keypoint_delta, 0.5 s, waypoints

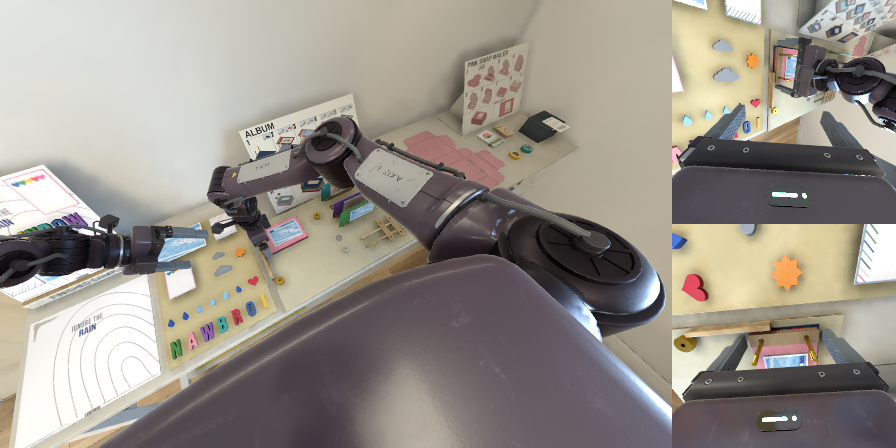R -243 670 348, 0 100 0, -50 0 87, 110. L -350 504 236, 61 71 35, 61 -71 36, 110. Base. Head -31 58. Camera 701, 0 85 53, 100 0 0

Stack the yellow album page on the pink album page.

R501479500499501500499500500 L500500500 B500500500
